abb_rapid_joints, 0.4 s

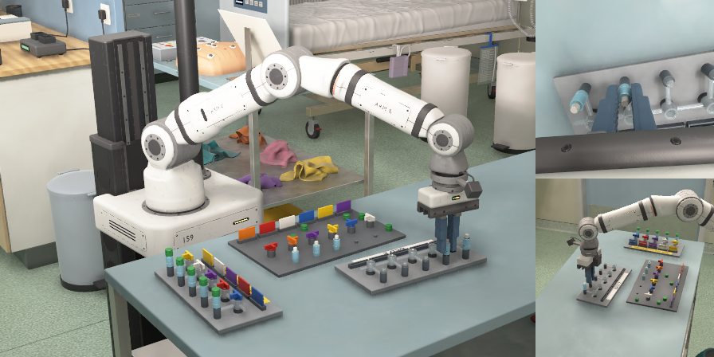R joints -15 54 54 0 71 31, 747 184 914, 1 0 -100, -27 -96 0, 13. Torso joints 445. Base. Camera 1713 -1031 1604, -74 59 -34, 63 77 -3
MoveAbsJ [-15.1,54.1,54.4,-0.3,70.9,31.0], vmax, fine, tool0;
g_MoveTo 13.1;
Set_torso [445.3];
Set_base [0.0,0.0,0.0];

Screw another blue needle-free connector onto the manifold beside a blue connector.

MoveAbsJ [-15.0,54.0,54.5,-0.1,70.9,77.3], vmax, fine, tool0;
g_MoveTo 0.1;
Set_base [0.2,0.0,0.0];
